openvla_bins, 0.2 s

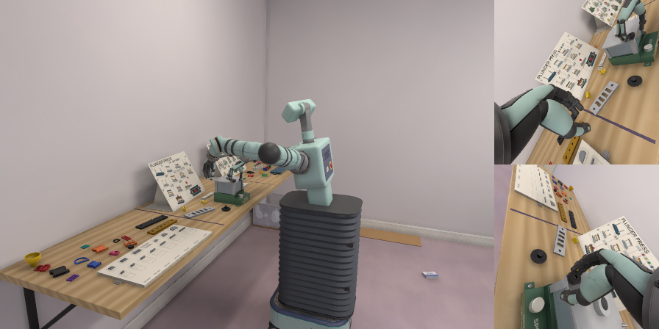R -66 89 2003, -1 97 22, -95 6 -31, 38, tips 13 16 105, 20 64 106, 6 68 106. L -185 62 1678, -1 97 23, 62 18 -76, 23, tips 12 -22 105, 20 -57 105, 6 -57 105. Base. Camera 687, 1 -97 -22

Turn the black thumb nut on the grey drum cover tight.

112 127 134 128 122 127 107 128 128 128 128 128 128 128 128 128 128 128 129 128 128 128 72 128 128 128 128 128 128 128 128 128 128 128 128
